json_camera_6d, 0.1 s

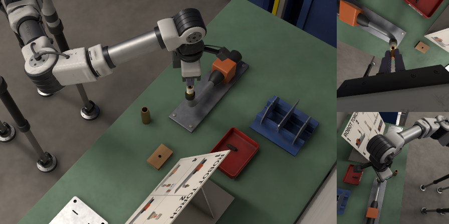R 59 -90 1275, 4 48 87, 5 87 -49, 10. Camera 1265, -3 -49 -87
{"arm": {"position": [0.059, -0.090, 1.275], "rotation": [0.998, -0.066, -0.009, 0.054, 0.872, -0.486], "gripper": 0.010}}

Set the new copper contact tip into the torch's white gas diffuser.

{"arm": {"position": [0.060, -0.087, 1.280], "rotation": [0.998, -0.065, -0.009, 0.053, 0.872, -0.487], "gripper": 0.000}}
